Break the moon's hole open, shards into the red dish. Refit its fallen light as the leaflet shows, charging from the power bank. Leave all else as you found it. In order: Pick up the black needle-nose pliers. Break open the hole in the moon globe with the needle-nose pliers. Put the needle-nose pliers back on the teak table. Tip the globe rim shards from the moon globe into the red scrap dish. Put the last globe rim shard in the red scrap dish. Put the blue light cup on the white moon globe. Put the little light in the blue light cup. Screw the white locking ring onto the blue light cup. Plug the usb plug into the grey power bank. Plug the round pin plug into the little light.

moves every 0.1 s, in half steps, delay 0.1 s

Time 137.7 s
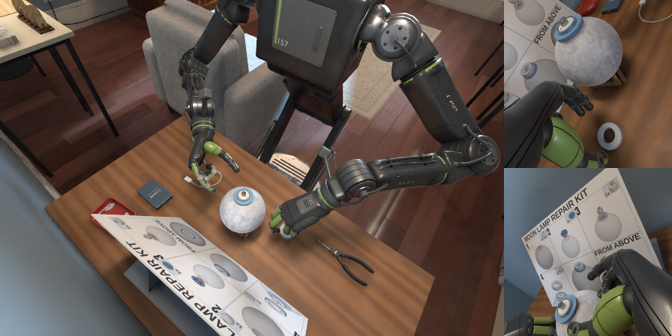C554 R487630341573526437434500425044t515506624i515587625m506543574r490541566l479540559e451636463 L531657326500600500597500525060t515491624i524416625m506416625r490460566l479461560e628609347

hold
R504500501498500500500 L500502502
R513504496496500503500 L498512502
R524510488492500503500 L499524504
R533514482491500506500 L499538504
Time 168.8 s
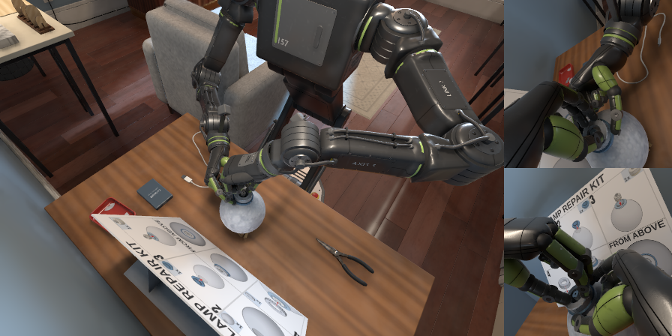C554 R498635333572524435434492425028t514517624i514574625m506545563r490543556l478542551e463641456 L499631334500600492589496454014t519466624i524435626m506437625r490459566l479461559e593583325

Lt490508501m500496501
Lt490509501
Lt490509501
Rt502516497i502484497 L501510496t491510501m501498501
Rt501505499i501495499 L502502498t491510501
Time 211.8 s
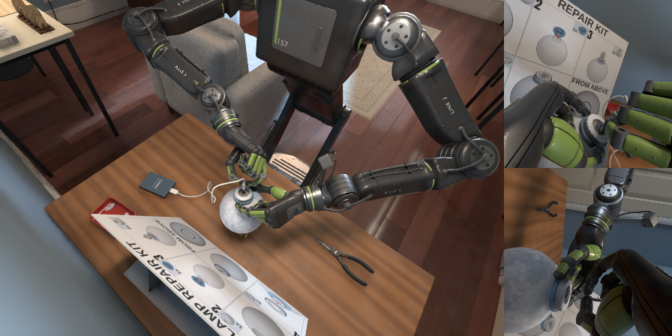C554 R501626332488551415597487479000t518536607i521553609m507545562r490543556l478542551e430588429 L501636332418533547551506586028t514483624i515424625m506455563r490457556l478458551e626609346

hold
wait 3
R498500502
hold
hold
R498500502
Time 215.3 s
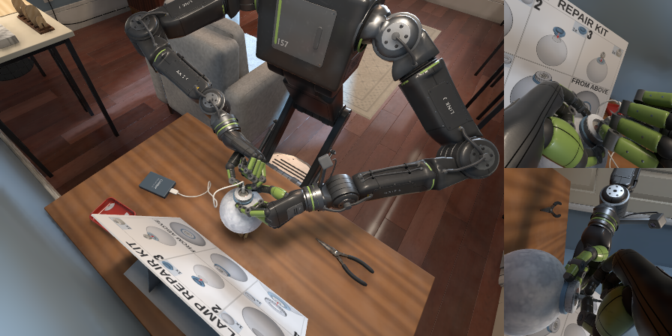C554 R501629332488551415597487479000t517536607i519553609m507545562r490543556l478542551e430590429 L501636333418533547551506586028t515483624i515424625m506455563r490457556l478458551e626609346

Rt500495501i500504500
Rt500489500i499514499m500499503r500499502l500499501
Rt500488500i498517499m500499507r500498506l501497503
Rt500491500m500498507r500499504l500498505
Rt500496500m500499507r500497504
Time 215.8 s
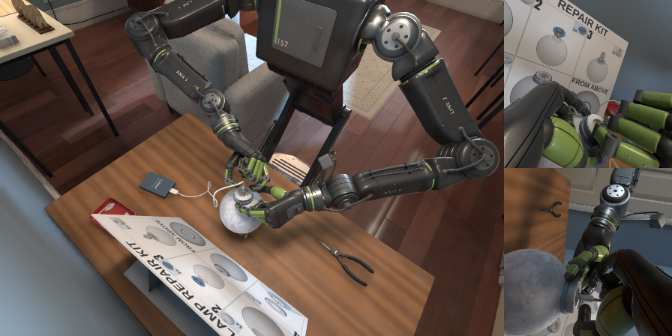C554 R501630332488551415597487479019t517523607i517570608m507543569r490542561l479539554e431590429 L501636332418533547551506586028t515483624i515424625m506455563r490457556l478458551e626609346

Rm500500505r500498504l500500502
Rt500500499r500499505l501500502
hold
Rl501500502
Rm499500501l500500502
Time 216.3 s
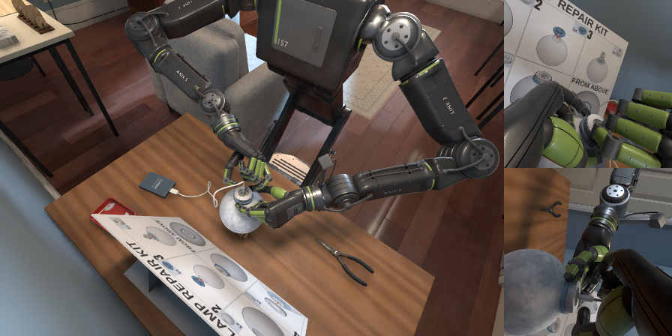C554 R501629332488551415597487479020t517522606i517572608m506543574r490540566l479539558e431590429 L501636332418533547551506586028t515483624i515424625m506455563r490457556l478458551e626609346

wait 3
R501494508
R501488518
R501478532
R503470544
R502462560
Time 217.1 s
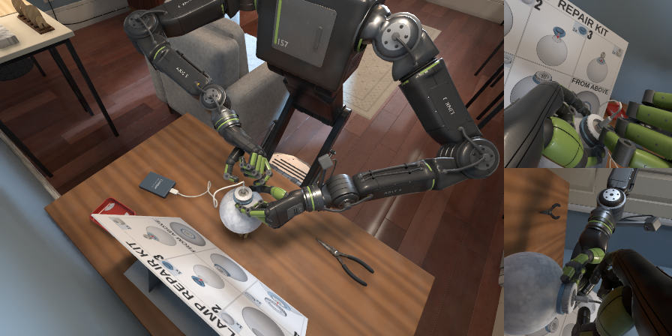C554 R501626336488551415597487479020t517522606i517572608m506543574r490540566l478539559e428589433 L501636332418533547551506586028t515483624i515424625m506455563r490457556l478458551e626609346

R495452576
R490448585
R490450583
R491460568
R494472548e486472537
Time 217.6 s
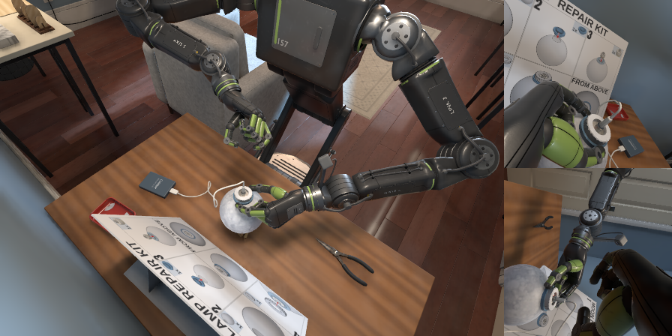C554 R500614356488550415597487479020t517522606i517572608m506543574r490540566l478539559e421581448 L501636333418533547551506586028t515483624i515424625m506455563r490457556l478458551e626609346

R498484527
hold
R501498504
hold
hold
Lt500495499i501505499
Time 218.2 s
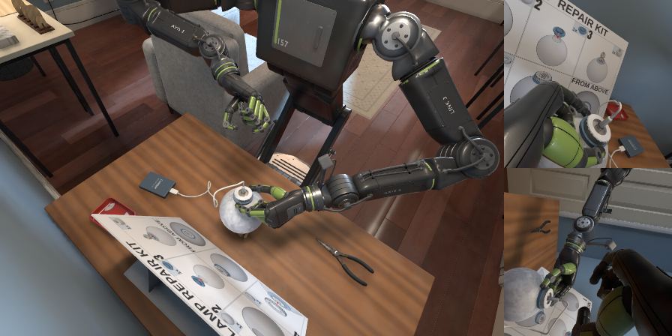C554 R499612361488551415597487479020t517522606i517572608m506543574r490540566l478539559e420579450 L501636333418533547551506586030t515484624i515424625m506455563r490457556l478458551e626609346

Lt501500500i500501500
Lt500502500i500498500
Lt500504500i500496500
Lt500510500i500489500m500501503r500501502l500501501
Lt500510500i500489500m500501506r500504503l501502505
Lt500507500i500493500r500501505l500501503
Lm500500506r500501503l501502503
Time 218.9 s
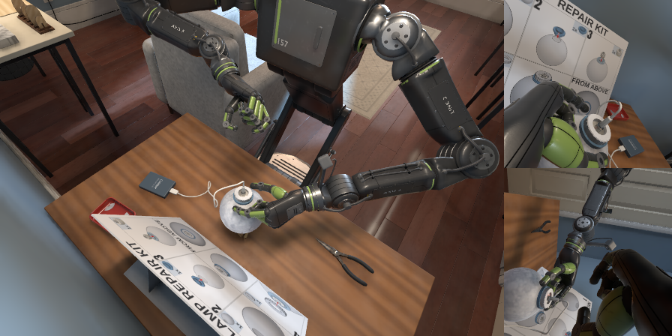C554 R499612361488551415597487479020t517522606i517572608m506543574r490540566l478539559e420579450 L501636333418533547551506586045t515494624i515412626m506456568r490460559l478460555e626609346

Lm500500505r500499505l501502503
Lm500501505
Lr500499503l500500502
Lr500500502l500500502
hold
Ll500500501
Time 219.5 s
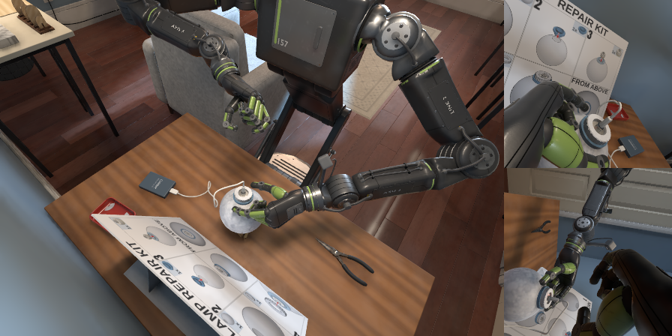C554 R499612361488551415597487479020t517522606i517572608m506543574r490540566l478539559e420579450 L501636333418533547551506586046t515495624i515412626m506457574r490459565l479462559e626609346

L506496499r500501501l500499501
L517490493
L530484487
L539480481498500500500
L548470473
L559456468
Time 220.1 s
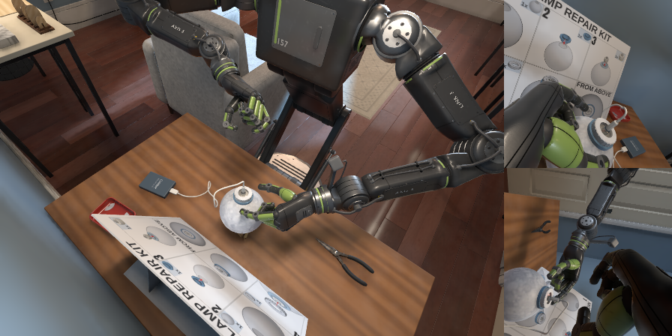C554 R499612361488551415597487479020t517522606i517572608m506543574r490540566l478539559e420579450 L508633329418533547551506586046t515495624i515412626m506457574r490460566l478461560e632595342

L565444467
L566440468
L556448474500500500500
L539464481
L519480491
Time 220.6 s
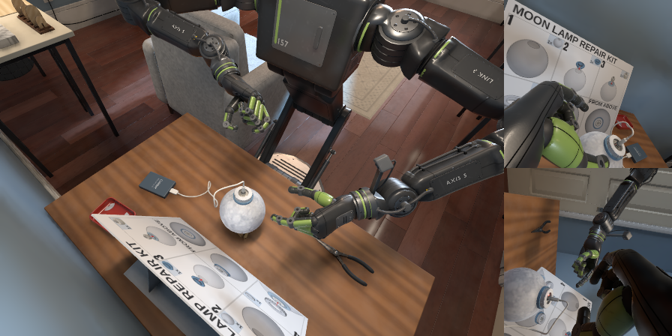C554 R499612361488551415597487479020t517522606i517572608m506543574r490540566l478539559e420579450 L525620320418534546551506586046t515495624i515412626m506457574r490460566l478461560e641577346

L506490497
hold
hold
hold
hold
hold
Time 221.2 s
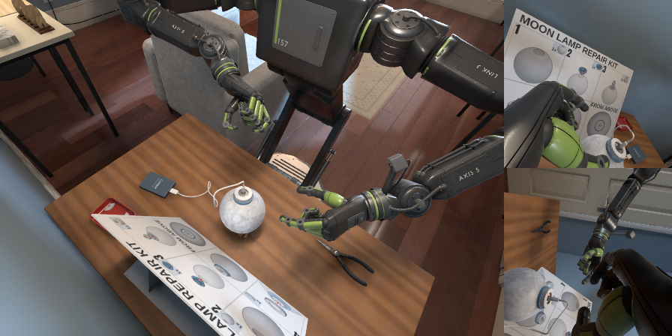C554 R499612361488551415597487479020t517522606i517572608m506543574r490540566l478539559e420579450 L526619319418534547551506586046t515495624i515412626m506457574r490460566l478461560e641576346

L499498504
hold
hold
hold
hold
hold
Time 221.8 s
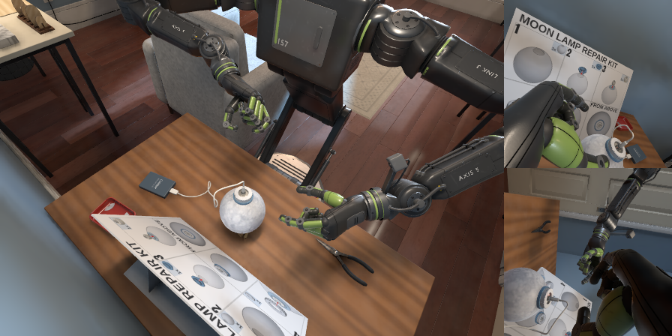C554 R499612361488551415597487479020t517522606i517572608m506543574r490540566l478539559e420579450 L526619319418533547551506586046t515495624i515412626m506457574r490460566l478461560e641576346

hold
hold
hold
hold
hold
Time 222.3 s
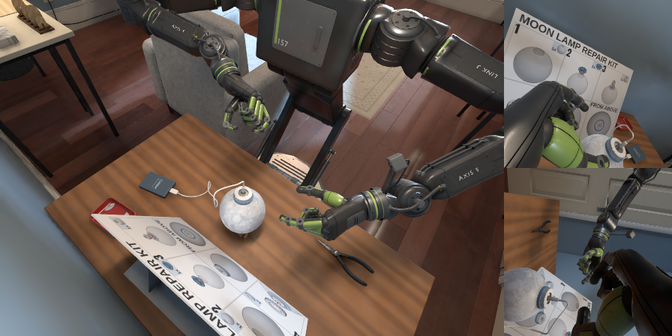C554 R499612361488551415597487479020t517522606i517572608m506543574r490540566l478539559e420579450 L526619319418533547551506586046t515495624i515412626m506457574r490460566l478461560e641576346

done
